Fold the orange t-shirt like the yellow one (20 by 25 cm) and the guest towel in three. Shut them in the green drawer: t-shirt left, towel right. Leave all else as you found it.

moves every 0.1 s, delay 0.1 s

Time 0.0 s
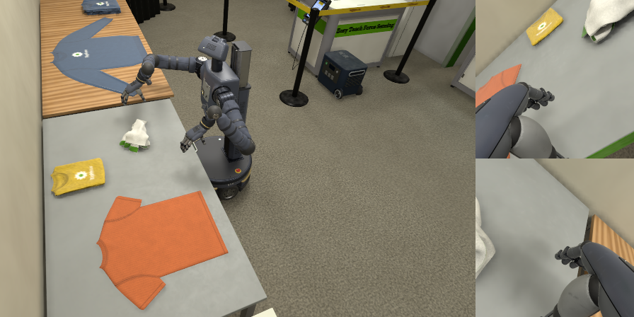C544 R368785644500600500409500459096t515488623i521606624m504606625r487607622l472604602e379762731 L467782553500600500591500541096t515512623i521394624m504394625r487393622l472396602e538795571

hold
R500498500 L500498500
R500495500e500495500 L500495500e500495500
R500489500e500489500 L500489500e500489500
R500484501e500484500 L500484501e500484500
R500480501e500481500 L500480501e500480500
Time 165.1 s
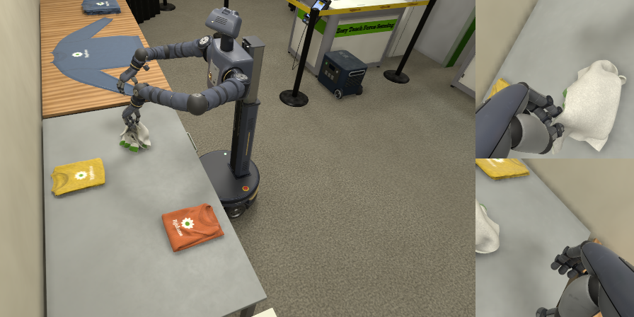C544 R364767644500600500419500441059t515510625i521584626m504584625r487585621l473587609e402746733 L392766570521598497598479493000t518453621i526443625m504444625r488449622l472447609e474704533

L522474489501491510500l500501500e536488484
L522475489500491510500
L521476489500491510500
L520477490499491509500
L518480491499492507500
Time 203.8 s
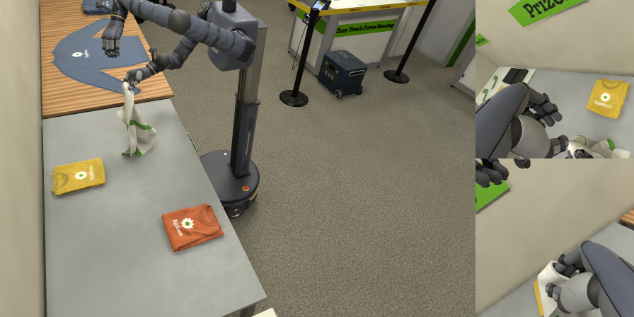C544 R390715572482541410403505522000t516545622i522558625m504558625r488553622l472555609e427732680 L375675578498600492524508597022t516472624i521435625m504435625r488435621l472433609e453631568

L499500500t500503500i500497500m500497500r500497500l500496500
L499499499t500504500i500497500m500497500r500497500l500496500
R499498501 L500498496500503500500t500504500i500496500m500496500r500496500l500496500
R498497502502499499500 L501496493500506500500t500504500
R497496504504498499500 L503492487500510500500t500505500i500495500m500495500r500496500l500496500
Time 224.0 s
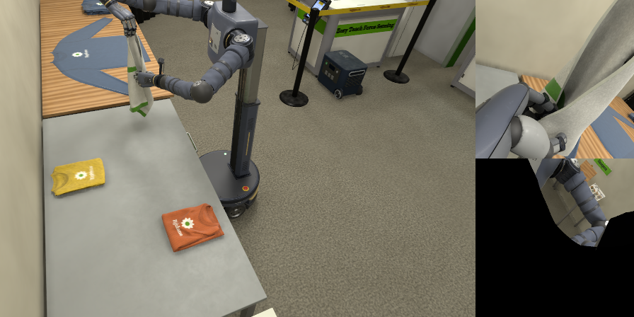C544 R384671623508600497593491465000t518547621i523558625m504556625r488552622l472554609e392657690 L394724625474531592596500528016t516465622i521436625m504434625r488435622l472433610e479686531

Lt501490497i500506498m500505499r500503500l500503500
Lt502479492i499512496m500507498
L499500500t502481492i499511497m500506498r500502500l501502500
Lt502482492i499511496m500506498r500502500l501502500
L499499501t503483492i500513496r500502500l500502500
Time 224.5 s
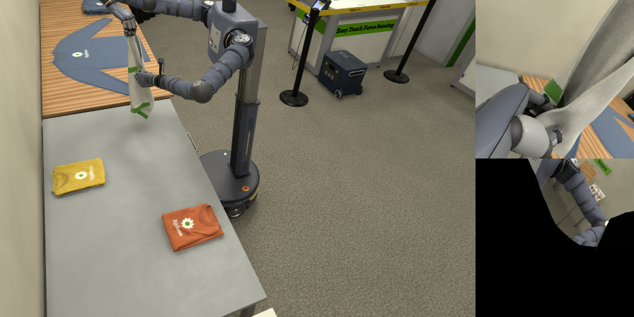C544 R384670623508600497593491465000t518547621i523558625m504556625r488552622l472554609e392657690 L394724625474531592596500528001t516456620i520440624m504441622r488439622l472437610e479686531

Lm500504500r500502500l500503500
Lt503482491i500515495m500505499r500503500l500503500
L500500500i499516495
L499500500t502480490m501505498r500503500l500502500
Li498517494l500502500
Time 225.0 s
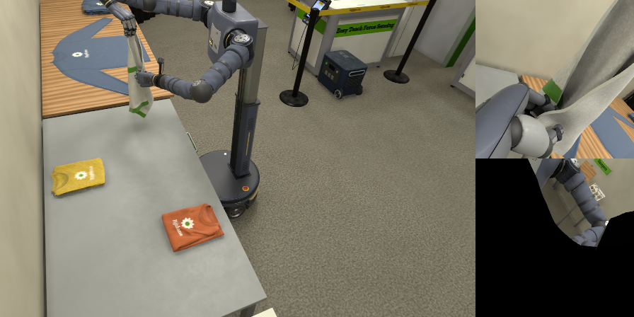C544 R384670623508600497593491465000t518547621i523558625m504556625r488552622l472554609e392657690 L394724625474531592596500528000t516456620i522441625m504444623r488443622l472441610e479686531

Lt503479490m500505499r500502500l500502500
L500500500i499517493l500502500
Lt503478489i500518493m500506498r500502500
Li499519493l500502500
Lt503478489r500502500
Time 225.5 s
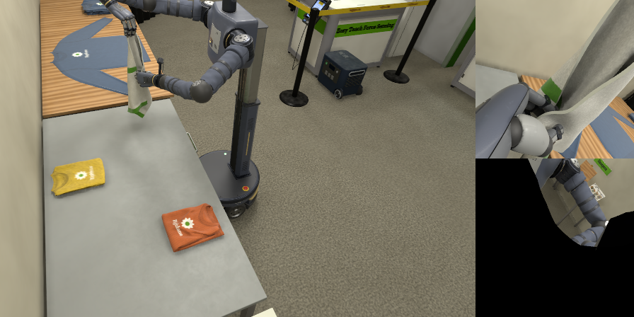C544 R384670623508600497593491465000t518547621i523558625m504556625r488552622l472554609e392657690 L393724625474530592596500528000t517455621i522441625m504445624r488446622l472444610e479686531

Lt503477488m501507497
Li500520492l500501500
Li500520492
Lt503476488r500501500
hold
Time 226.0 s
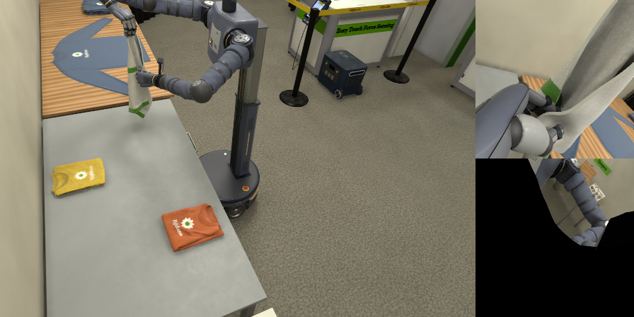C544 R384670623508600497593491465000t518547621i523558625m504556625r488552622l472554609e392657690 L393724625474530592596500528000t517455621i523442626m505445624r488448622l472446610e479686531

hold
Lm500507497l500501500
Lm500508497
Lt503476487i497520492
Lr500501500
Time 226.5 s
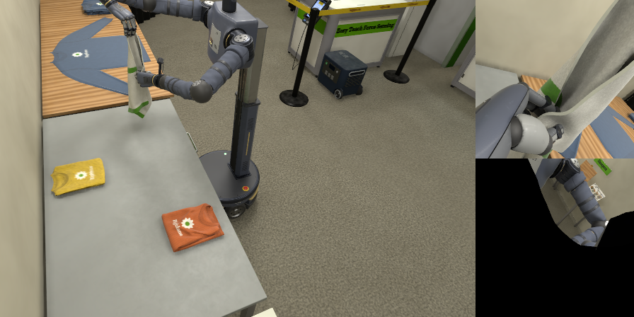C544 R384670623508600497593491465000t518547621i523558625m504556625r488552622l472554609e392657690 L393724625474531592596500528000t516455622i523441626m505445624r488449622l472447610e479686531

Li497521492
Lt503475487l500501500
Li500521491
Lm500508497r500501500
Li501522491
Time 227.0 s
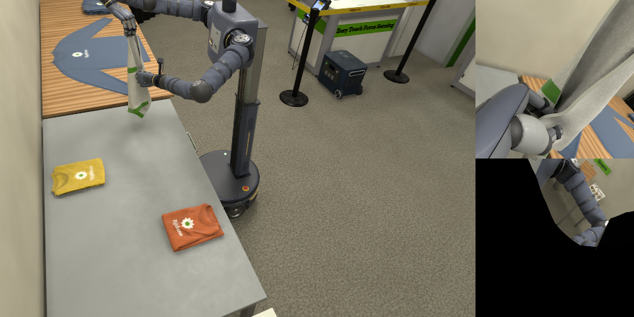C544 R384671623508600497593491465000t518547621i523558625m504556624r488552622l472554609e392657690 L393724625474530592596500528000t516455622i520441626m504445625r488449622l472448610e479686531

Lt503474486
Lm501508496l501501500
hold
hold
hold
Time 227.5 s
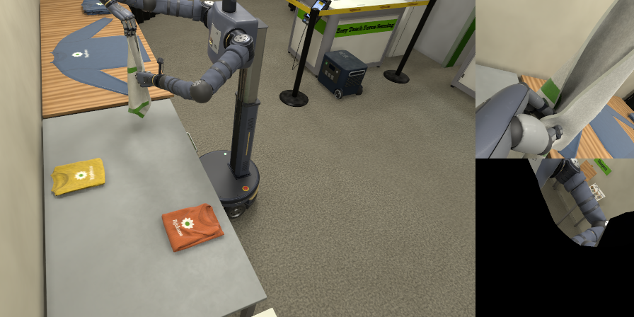C544 R384671623508600497593491465000t518547621i523558625m504556624r488552622l472554609e392657690 L393724625474530592596500528000t514455622i517441626m504446625r488450622l473449610e479686531

hold
hold
hold
hold
hold
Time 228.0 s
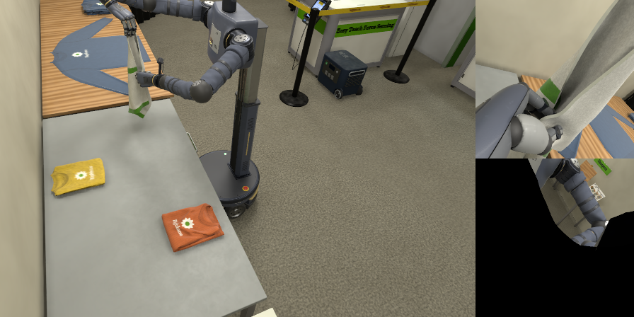C544 R384671623508600497593491465000t518547621i523558625m504556624r488552622l472554609e392657690 L393724625474530592596500528000t514455622i517441626m504446625r488450622l473449610e479686531

hold
hold
hold
hold
hold
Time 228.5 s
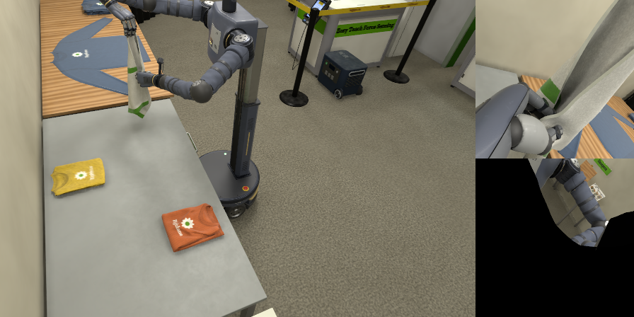C544 R384670623508600497593491465000t518547621i523558625m504556624r488552622l472554609e392657690 L393724625474530592596500528000t514455622i517441626m504446625r488450622l473449610e479686531

hold
hold
hold
hold
hold
R500500501500502500500 L499499499500503500500
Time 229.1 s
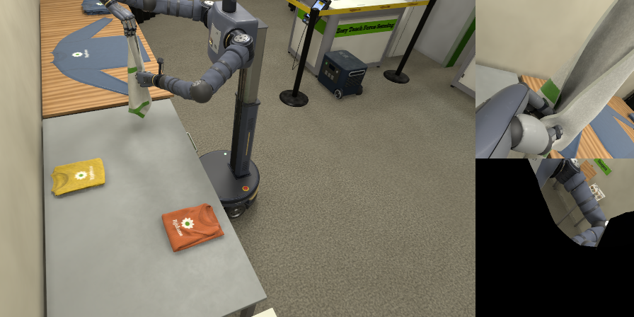C544 R384671623508600497593491465000t518547621i523558625m504556624r488552622l472554609e392657690 L393724625474530592596500528000t514455622i517441626m504446625r488450622l473449610e479686531

R499501501500505500500 L498499499500507501500
R498502502500507500500 L496500497499510501500
R497502502500509500500 L496500497499513501500
R497502503499511500500 L495499496499515501500
R497503503499512500500 L495499495498516501500
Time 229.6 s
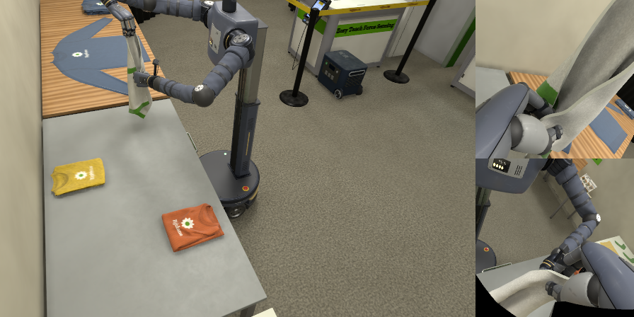C544 R383671624508600496588491454000t518547621i523558625m504556625r488552622l472554609e391658694 L392724624489531594599501511000t514455622i517441626m504446625r488450622l473449610e481691532

R496503503500513501500 L494497494497516501500
R496503503500514501500 L494496494496515501500
R496503503499514500500 L495496493496514501500
R496503503499514500500e500501520 L496495493496513501500
R496502503500515500500l500499500 L496495493496512501500
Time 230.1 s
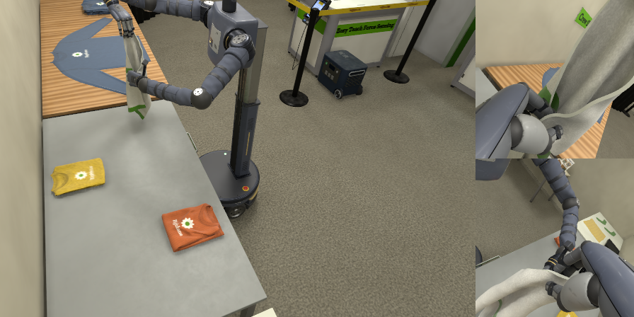C544 R381673625506600493575491434000t518547621i523558625m504556625r488552622l472554609e391661703 L390723621514537592599503483000t514455622i517441626m504446625r488450622l473449610e478698536

R496502503500515500500 L496494493495510501500
R496503502500514500500 L497495493495508500500
R496502502500514500500 L497494492494507500500
R496502502500514499500 L497494492494506500500
R496502502500514499500 L497493491494504501500
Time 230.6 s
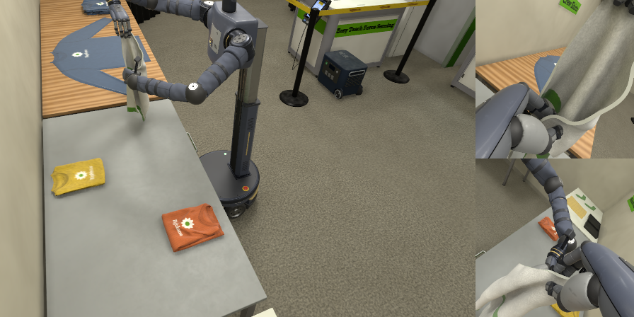C544 R378675626504600493554492416000t518547621i523558625m504556625r488552622l472553609e391661711 L389720616528546584595501467000t515455622i517441626m504446625r488450622l473449610e472694539

R496502502500514500500m500492496 L498494492494502501500
R497502502500514500500 L498493491494500500500
R497502501500514499500 L499491490493498500500e501480493
R496502501500514499500 L500490488492496501500
R496502501501514499500 L500488487490493502500
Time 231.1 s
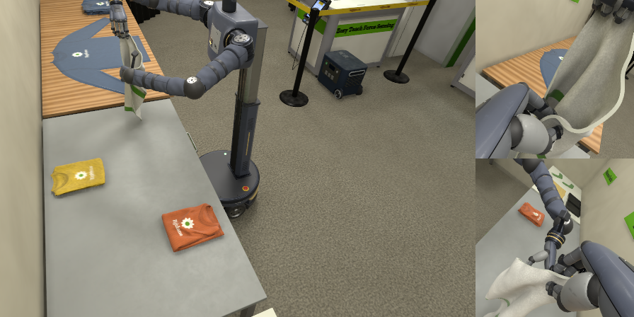C544 R376676627504600492531491405000t517547621i523558625m503556625r488552622l472553609e392662718 L388717611529555578594498467000t514455622i517441626m504446625r488450622l473449610e470686537

R496502501501514499500 L501487487489492502500
R497501501500514499500e503496511 L502485486488491502500
R496501502500514499500 L502485486488490502500
R496501502500514499500 L502483487487489502500
R496502502499514499500 L501483487487489502500
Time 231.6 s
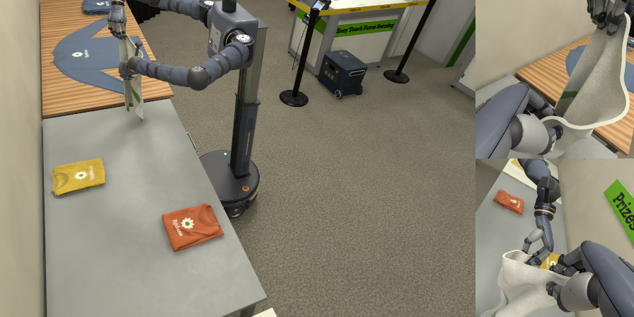C544 R374677628504600492506492400000t517547621i523558625m503556625r488552622l472553609e393661724 L388710603514571569599496483000t514456622i517441626m504446625r488450622l473449610e475671531

R496502501499514499500 L501483487487489503500i503522491e509457498
R496501501500514498500 L501483487488489503500e509457501
R496500501500514498500 L501482488488490502500
R496500501500514499500 L501484488489492501500
R497500501500514499500 L501484490490493501500
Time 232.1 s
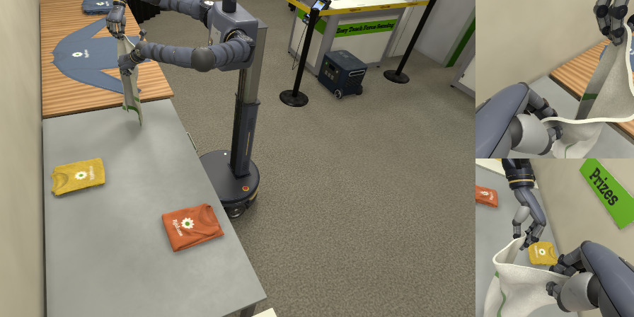C544 R371678628504599490479491403000t517547621i523558625m503556625r488552622l472553609e395661727 L387701596499585552600499503000t514455622i517441626m504446625r488450622l473449610e480649530

R496500500500514499500 L500485491490494501500
R496500500499514499500 L500485491491495501500
R496500501499514499500e502493504 L500485491492495501500
R497500501500514499500 L500485492492495500500
R497499500500514499500 L500484492491495500500
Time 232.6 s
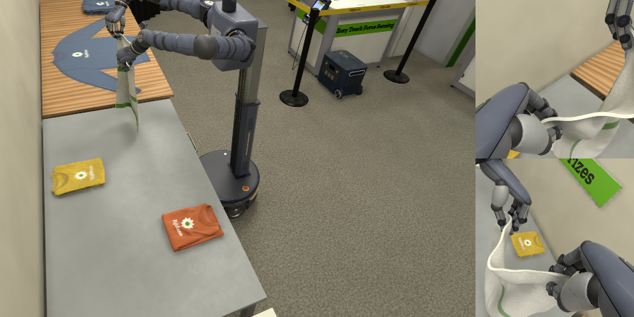C544 R369678629504599488455491411000t516547621i523557625m503557625r488552622l472553609e395658730 L387694590492593537599503514000t514455622i517441626m504446625r488450622l473449610e483638533

R497500500499514499500 L499485492492495501500
R496499500499514499500 L499485493492496501500e502483508
R496500501499514499500 L500485493493496500500
R497500501499514499500 L500484494493496500500
R497500501499514499500 L499485494493497500500
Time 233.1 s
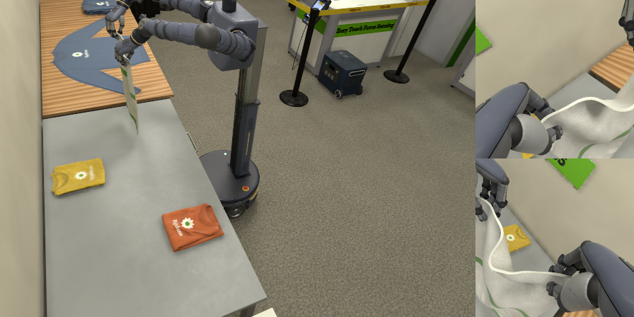C544 R367678629503599486434491426000t516547621i523557625m503557625r488552622l472553609e396656730 L387686586489597523598506521000t514455622i517441626m504446625r488450622l473449610e484629537

R497499500500513500500 L499485494494497500500
R497500500500511500500 L499487495495497500500
R498500499499510500500 L500489496496498500500
R498500500499508499500 L500491497497499500500
R499500500500506499500 L500493498498499500500
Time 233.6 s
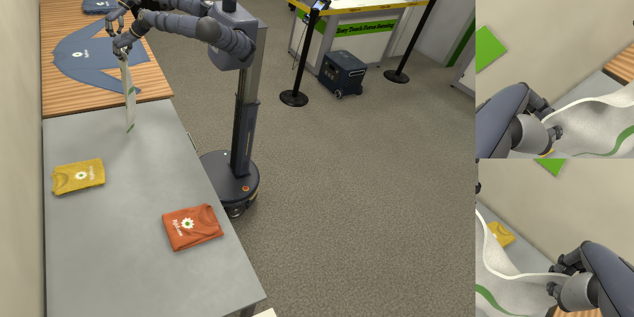C544 R366678628500599484419491442000t516547621i523557625m503557625r488552622l472553609e396655728 L386679583488598513596508525000t514455622i517441626m504446625r488450622l473449610e484624539

hold
R500500500 L500498500499500500500r500501500
hold
hold
hold
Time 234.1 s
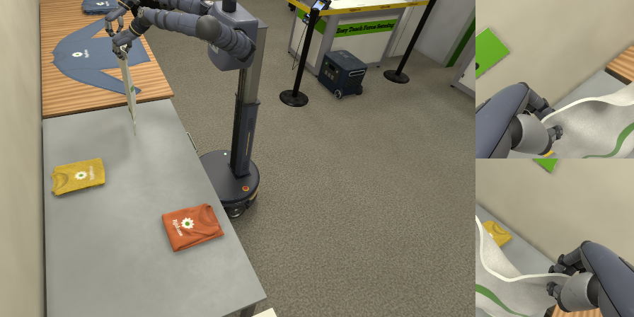C544 R365678629501599484417492445000t516547621i523557625m503557625r488552622l472553609e395654728 L386678582488599511596508526000t514455622i517441626m504446625r488451622l473449610e484623540

hold
hold
hold
hold
hold
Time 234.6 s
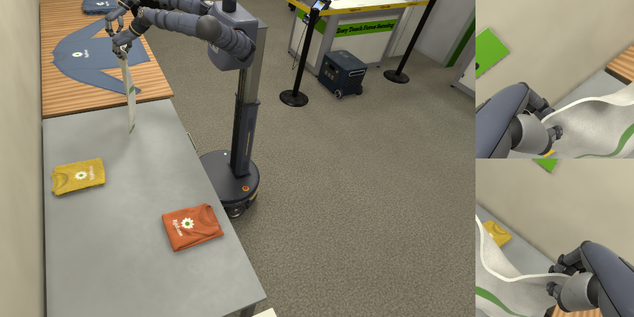C544 R365678628501599484417492445000t516547621i523557625m503557625r488552622l472553609e395654728 L386678582488599511596508526000t514455622i517441626m504446625r488451622l473449610e484623540

hold
hold
hold
hold
L500500500
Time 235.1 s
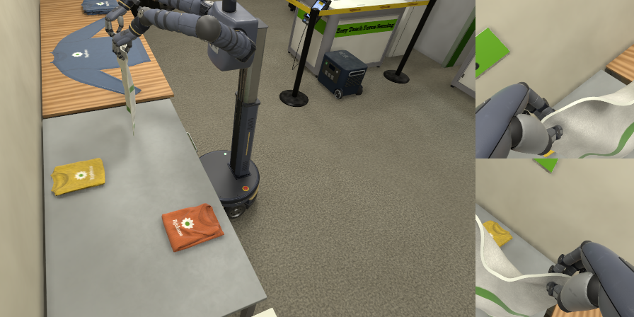C544 R365678629501599484417492445000t516547621i523557625m503557625r488552622l472553609e395654728 L386678582488599511596508526000t514455622i517441626m504446625r488451622l473449610e484623540

hold
hold
hold
hold
hold
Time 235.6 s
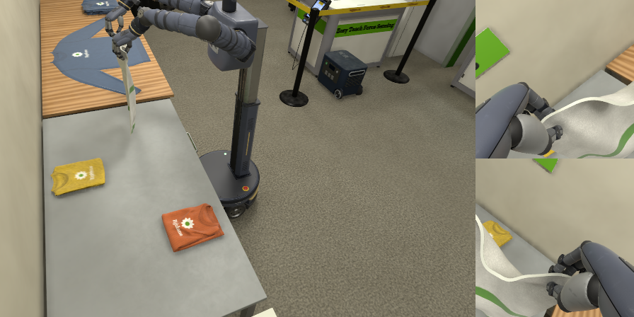C544 R365678629501599484417492445000t516547621i523557625m503557625r488552622l472553609e395654728 L386678582488599511596508526000t514455622i517441626m504446625r488451622l473449610e484623540

hold
hold
hold
hold
hold
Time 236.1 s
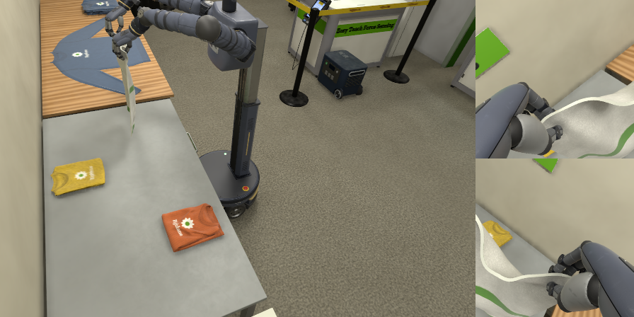C544 R365678629501599484417492445000t516547621i523557625m503557625r488552622l472553609e395654728 L386678582488599511596508526000t514455622i517441626m504446625r488451622l473449610e484623540

hold
hold
hold
hold
hold
hold
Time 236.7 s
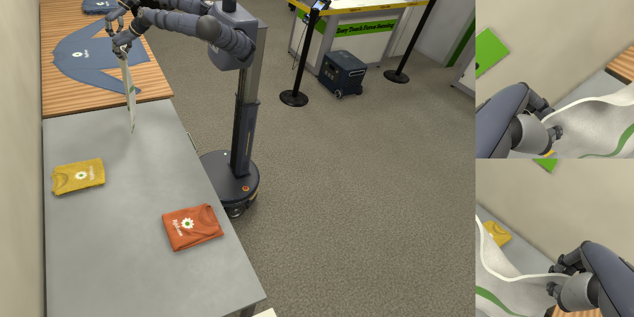C544 R365678629501599484417492445000t516547621i523557625m503557625r488552622l472553609e395654728 L386678582488599511596508526000t514455622i517441626m504446625r488451622l473449610e484623540

R496498500500501501500 L497498498500500501500
R491497499499501502500 L492497495499499502500
R485496497499501503500e500497497 L487496492498499502500e496498504
R481495496499501503500 L484496491498499503500e494499505
R477494496499502504500 L480495489498499504500e492501505
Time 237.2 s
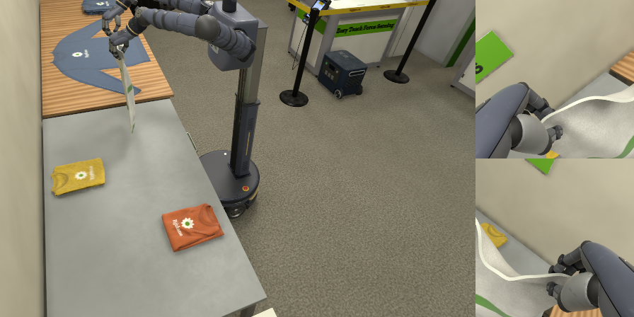C544 R361677628497599483417489446000t516547621i523557625m503557625r488552622l472553609e395654727 L382677580486599509596511526000t514455622i517441626m504446625r488451622l473449610e483623541

R475495495499502504500 L478495487498498504500e490503505
R474496493499502504500 L477495487498498504500e488504505
R473497492498502504500 L476496487498499504500e487504506
R473497492498502504500 L475497487498498503500
R474498491498501504500 L475499488498498503500
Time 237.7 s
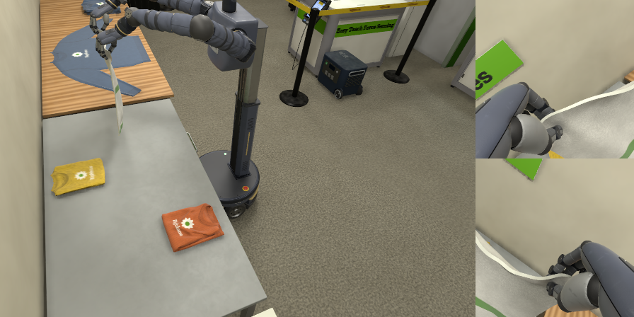C544 R347674624490598481416482449000t516547621i523557625m503557625r488552622l472553609e394653722 L370675573479598506594518528000t514455622i517441626m504446625r488451622l473449610e477625544

R474500490499502503500 L474499489499498503500
R475501489499502503500 L475501488499498503500
R475502488498502503500 L475502488499498503500
R475503488498502503500 L475503488499498503500e484508510
R478504490 L478503490499499503500
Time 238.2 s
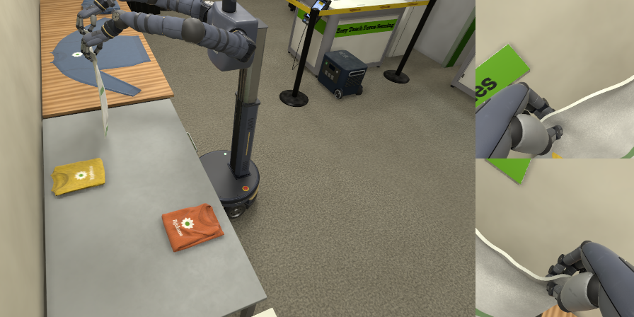C544 R333675618485597479415476452000t516547621i523557625m503557625r488552622l472553609e392655713 L356675566475597503592523531000t514455622i517441626m504446625r488451622l473449610e469630548

R481504492499501502500 L481503492499499502500
R485503494499502501500 L485503494
R490501495 L489502495500499501500
R495500498500501501500 L495501497
R499500499 L499500499500499501500
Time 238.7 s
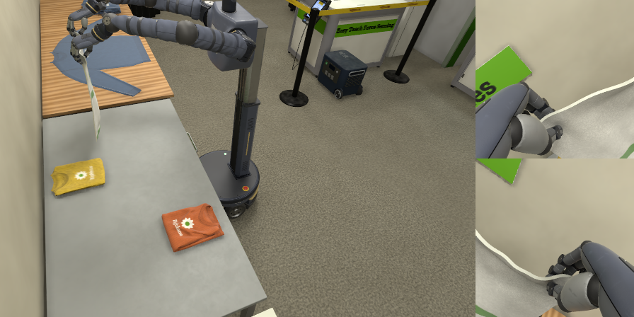C544 R324677615483596478415475454000t516547621i523557625m503557625r488552622l472553609e391656705 L347677563473596502591525532000t514455622i517441626m504446625r488451622l473449610e462634552

hold
hold
hold
hold
hold
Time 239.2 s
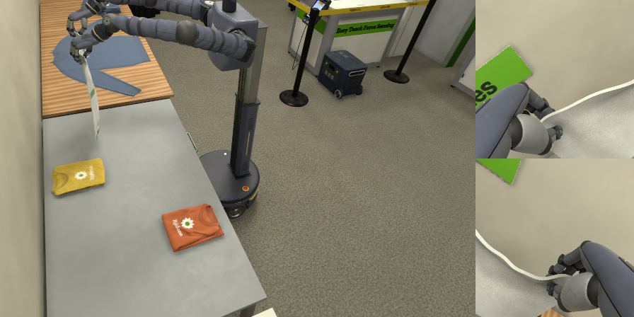C544 R324677615482596478415474454000t516547621i523557625m503557625r488552622l472553609e391656705 L347677563472596502591526533000t514455622i517441626m504446625r488451622l473449610e462635552

L501500500
hold
hold
R501500501
R503502502e501497505 L503502501
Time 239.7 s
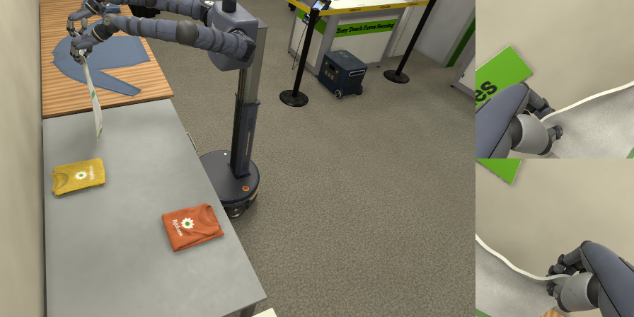C544 R324677615482596478415474454000t516547621i523557625m503557625r488552622l472553609e391656705 L347677563472596502591526533000t514455622i517441626m504446625r488451622l473449610e462635552

R506506503499500501500 L506505503500500501500
R509508504 L510508504499500501500
R512510505499500501500 L512510505499500502500
R515512506499500501500 L515513507e510493493
R517515507499500501500 L517515507500500502500e510493493
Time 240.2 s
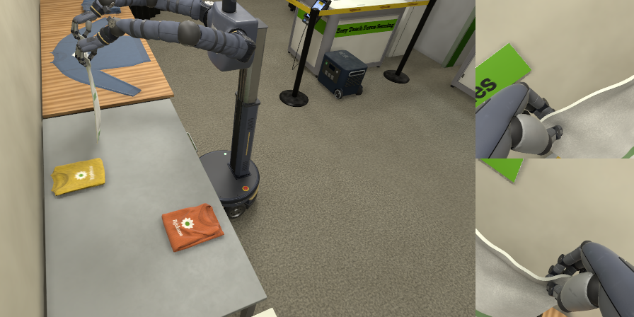C544 R328681616481595477415472455000t516547621i523557625m503557625r488552622l472553609e391657710 L351681564470595501590528533000t514455622i517441626m504446625r488451622l473449610e465634549

R517517507499500502500 L518517508499500502500
R518518508 L518517508
R518518508500500501500 L518517508
R518518508500500501500 L519518508500500501500
R518517508 L519518508
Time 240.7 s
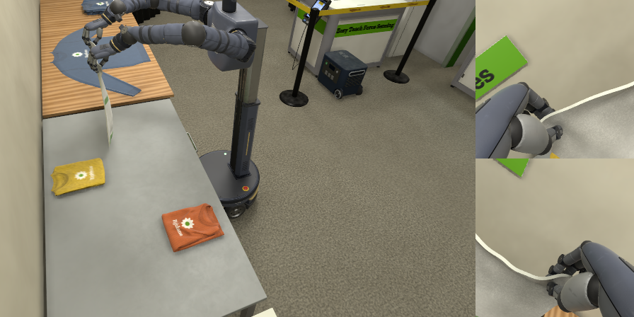C544 R337690620478594476416469455000t516547621i523557625m503557625r488552622l472553609e392662719 L360690569468595500590531532000t514455622i517441626m504446625r488451622l473449610e470632545

R519518508499500501500 L519518508499500501500e506503493
R519517508 L518517508e505503494
R519518509 L518517509500499501500e505506493
R518517509 L518517508e504508492
R518517508500500501500 L518518508500500501500e504508493
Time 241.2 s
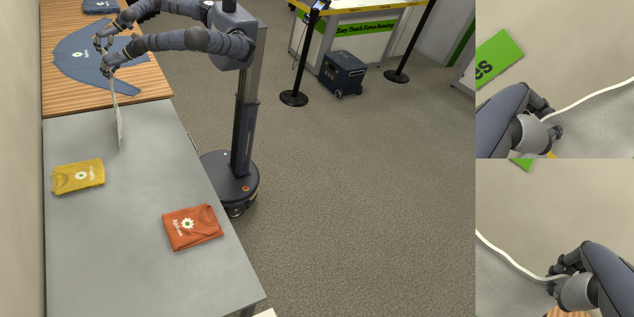C544 R347699625477594475417467456000t516547621i523557625m503557625r488552622l472553609e394667727 L370699573465594499589533533000t514455622i517441626m504446625r488451622l473449610e473635541

R518517508 L518518508
R519519508 L519518508
R518517508499500500500 L518517508
R518518508e504505509 L518518508
R518518508e504504508 L518518508
